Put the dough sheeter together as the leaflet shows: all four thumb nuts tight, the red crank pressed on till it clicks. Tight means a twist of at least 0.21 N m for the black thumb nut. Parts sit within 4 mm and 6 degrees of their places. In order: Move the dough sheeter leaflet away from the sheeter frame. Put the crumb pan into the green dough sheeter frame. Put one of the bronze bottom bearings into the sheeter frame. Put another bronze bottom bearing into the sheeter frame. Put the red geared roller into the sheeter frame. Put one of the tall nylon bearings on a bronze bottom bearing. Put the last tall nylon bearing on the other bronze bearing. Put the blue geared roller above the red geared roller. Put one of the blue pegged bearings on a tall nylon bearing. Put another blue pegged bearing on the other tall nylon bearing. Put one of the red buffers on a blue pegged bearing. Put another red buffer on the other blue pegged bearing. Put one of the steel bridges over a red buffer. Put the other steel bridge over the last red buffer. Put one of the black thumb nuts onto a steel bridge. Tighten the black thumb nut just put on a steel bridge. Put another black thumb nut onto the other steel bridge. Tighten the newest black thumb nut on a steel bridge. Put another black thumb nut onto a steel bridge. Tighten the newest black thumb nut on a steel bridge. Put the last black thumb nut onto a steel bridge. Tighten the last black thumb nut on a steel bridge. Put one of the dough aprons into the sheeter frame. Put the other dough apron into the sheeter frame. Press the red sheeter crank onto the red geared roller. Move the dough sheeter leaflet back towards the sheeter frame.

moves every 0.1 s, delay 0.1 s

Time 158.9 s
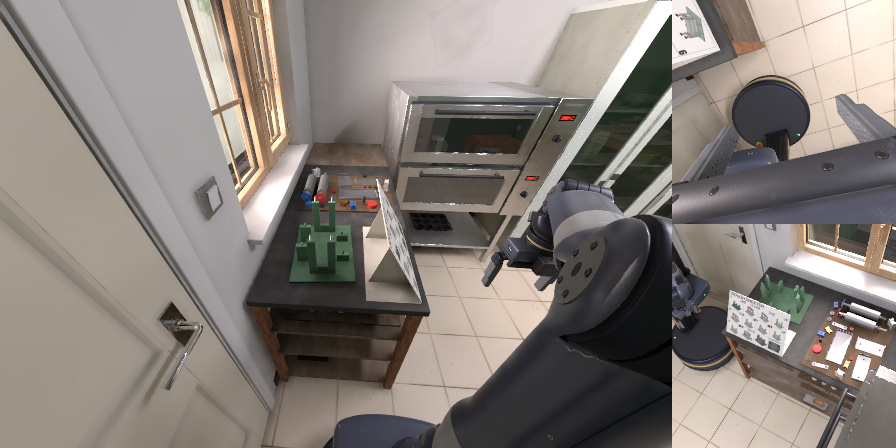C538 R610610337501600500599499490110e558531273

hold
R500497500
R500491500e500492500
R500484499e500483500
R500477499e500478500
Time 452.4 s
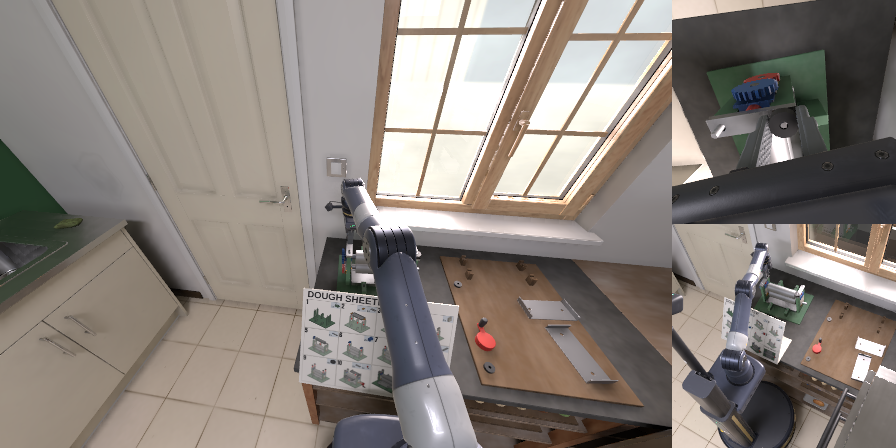C538 R518651422500600500515500599029e532582339

R501499499500555499500
R501499499500555499500
R501499499500554500500
R501499499500554500500
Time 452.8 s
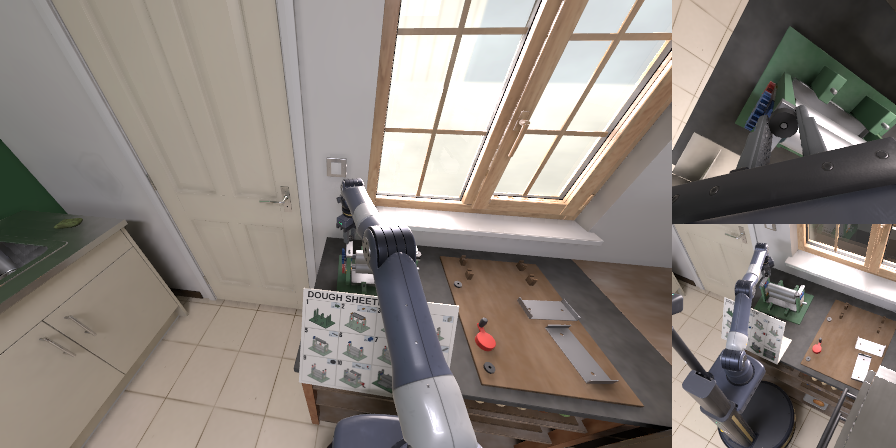C538 R518651422500600500583500556029e532582339

R501499499500555500500
R501499499500555500500
R501499499500554500500
R501499499500554500500
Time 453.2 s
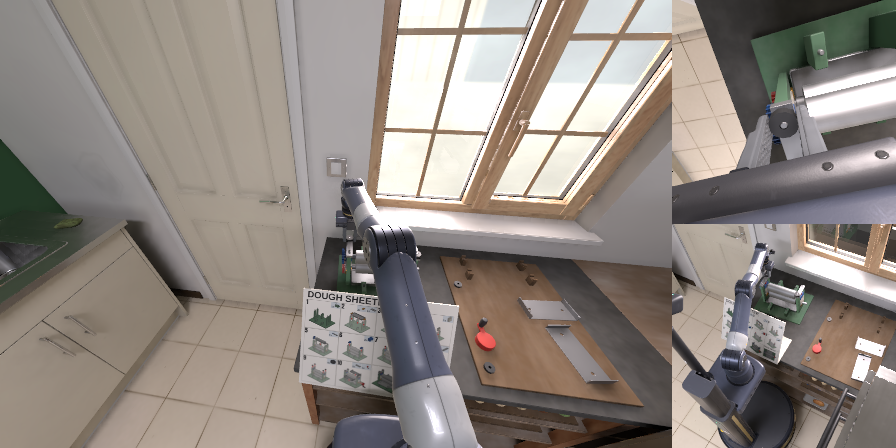C538 R518651422500600500598500478029e532582339

R501499499499555500500
R501499499499555499500
R501499499500554499500
R501499499500555499500
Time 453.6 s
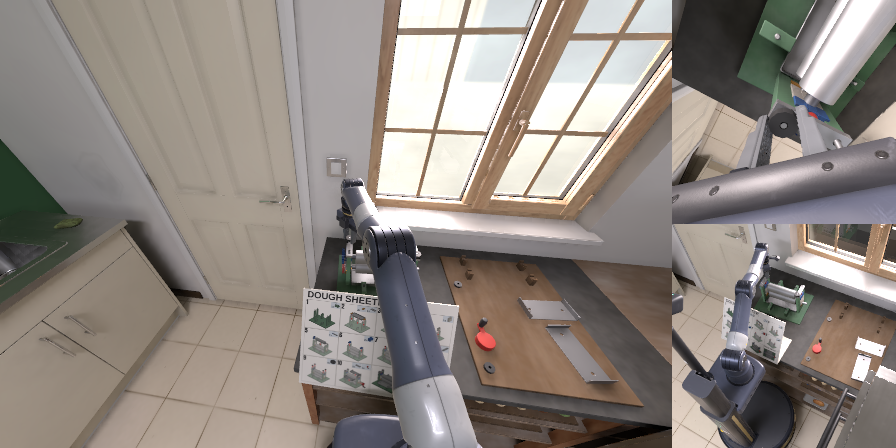C538 R518651422500600500550500414029e532582339

R502499499500555499500
R502499499500555499500
R502499499500555500500
R501499499500555500500
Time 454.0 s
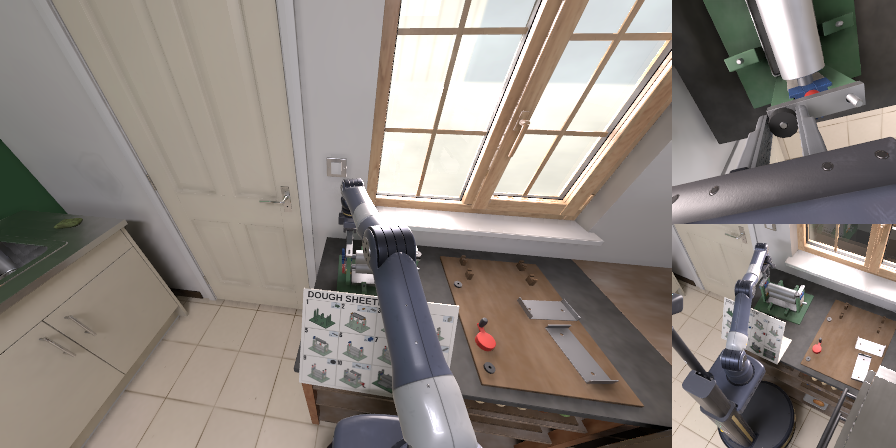C538 R518651422500600500470500405029e532582339

R501499499499554500500
R501499499499554500500
R502499499499550499500
R502499498500532500500
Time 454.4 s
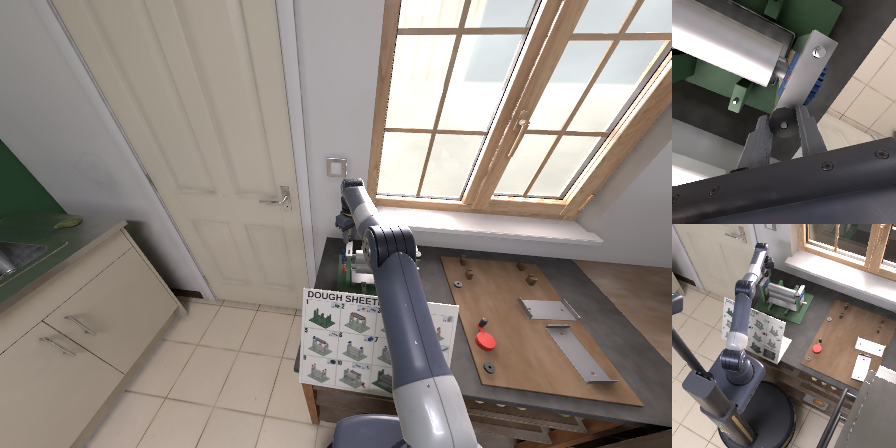C538 R518651422500600500411500455029e532582339

R501499498500511500500
hold
hold
R501499498500500500510
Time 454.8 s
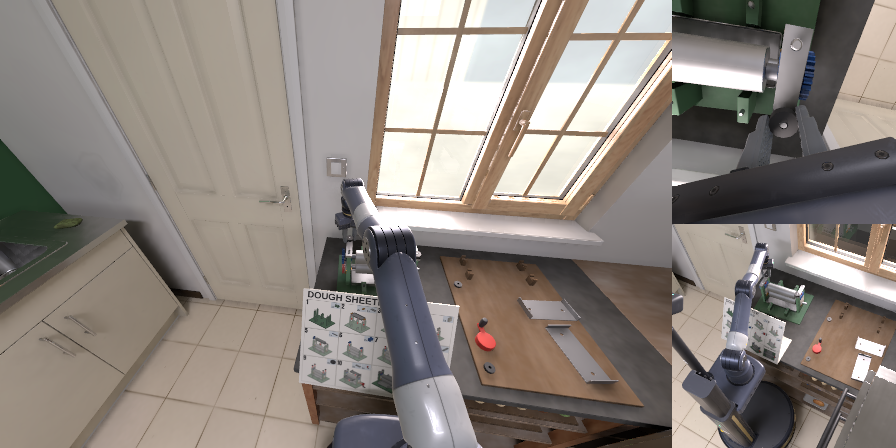C538 R518651422500600500407500464029e532582339

R501499498500500500508
hold
hold
R501500499500496500500
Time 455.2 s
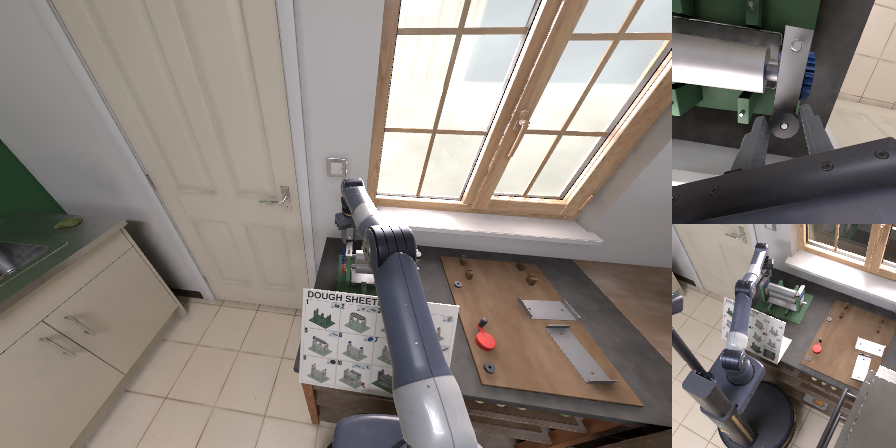C538 R518651422500600500407500464037e532582339

R501499499500477500500
R501499499500456500500
R502499499500446500500
R501499499500444501500
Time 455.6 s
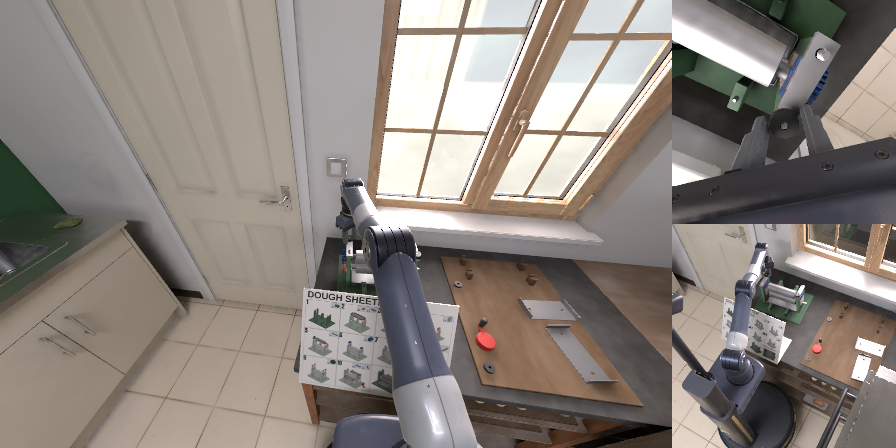C538 R518651422500600500440500420037e532582339

R500499499500445501500
R501499499501445501500
R501499499501444501500
R501499499500445500500
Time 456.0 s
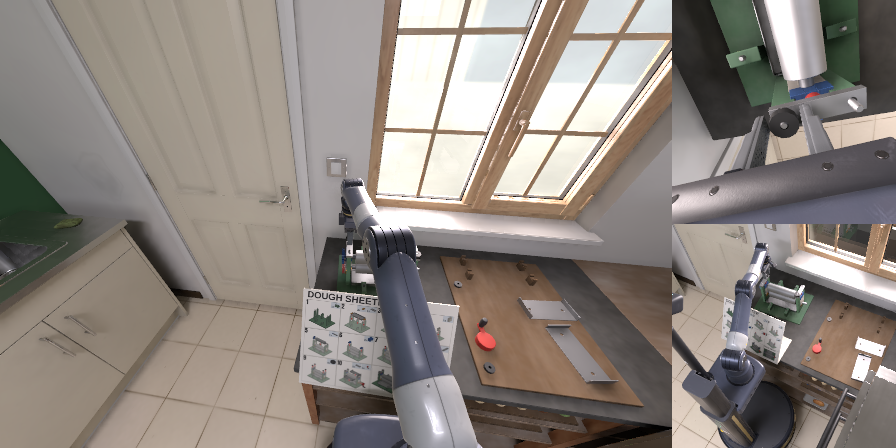C538 R518651422500600500519500402037e532582339

R501499499500445500500
R500499499500444501500
R501499499500445501500
R501499499501445500500
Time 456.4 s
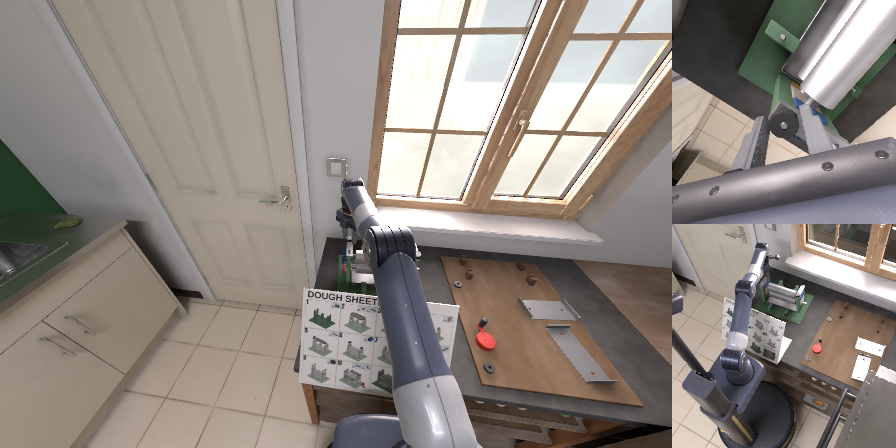C538 R518651422500600500586500448037e532583339

R501499499501445500500
R500499498500445501500
R501500498500444501500
R501499499500444500500
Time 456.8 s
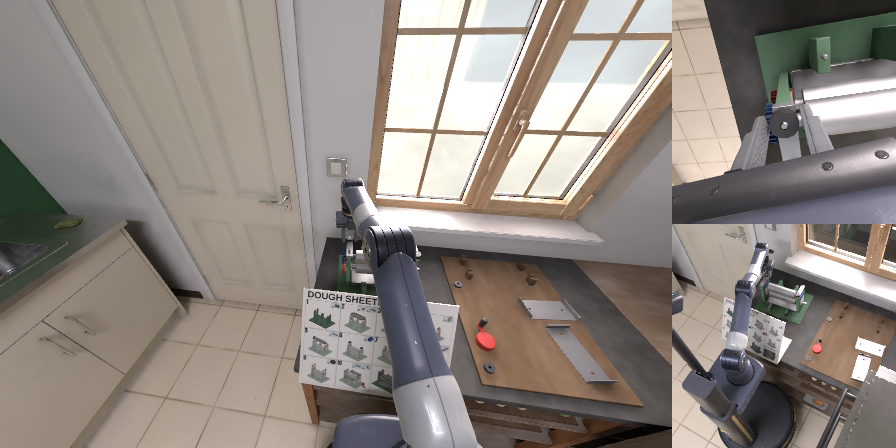C538 R518651422499600500596501528037e532582339

R501498499501444500500
R501499499501444500500
R501499499500445500500
R500499499500449500500
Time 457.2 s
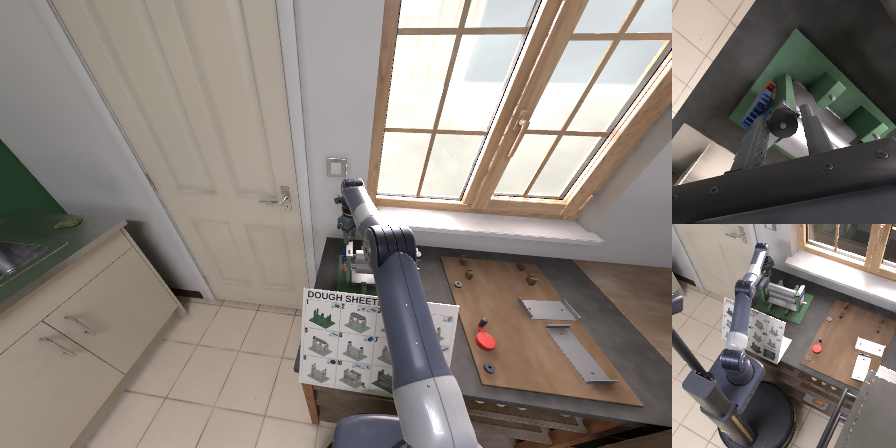C538 R518651422500600500543500591037e532582339

R501499499500468501500
R501499498500488500500
hold
hold
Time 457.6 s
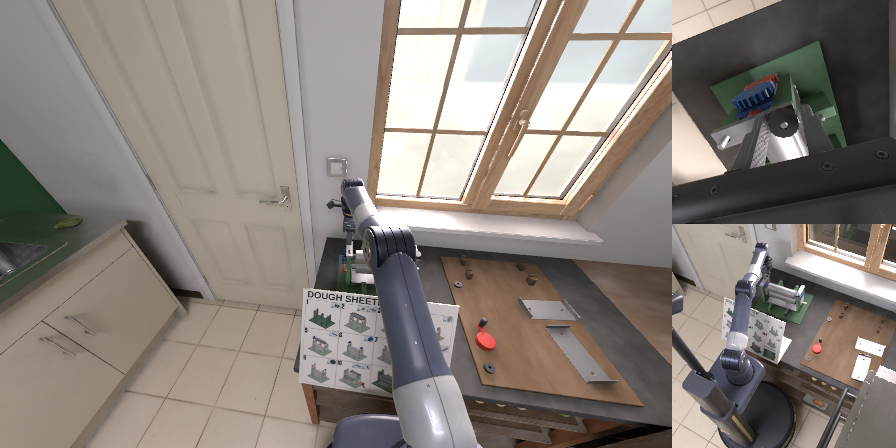C538 R518651422500600500515500599037e532582339

R501499499500500501484
hold
hold
hold
